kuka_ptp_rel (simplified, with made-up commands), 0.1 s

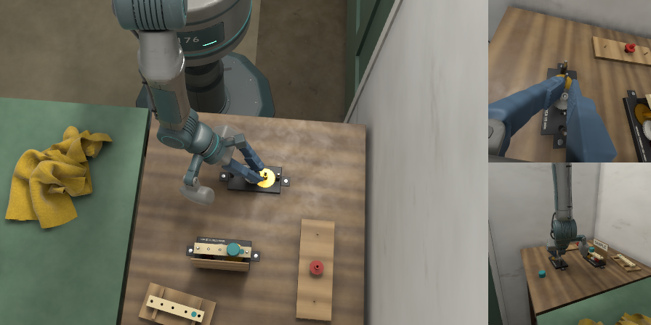R joints 10 56 120 105 45 4, 533 85 51, 34 63 -70, 89 -46 1, 10. Torso joints 275. Base. Camera 925 -16 1315, -32 6 -94, 18 98 0

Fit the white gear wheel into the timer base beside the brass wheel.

PTP_REL {A1 0.00, A2 0.38, A3 -0.18, A4 0.19, A5 0.05, A6 -0.27}
GRIP(6.6)
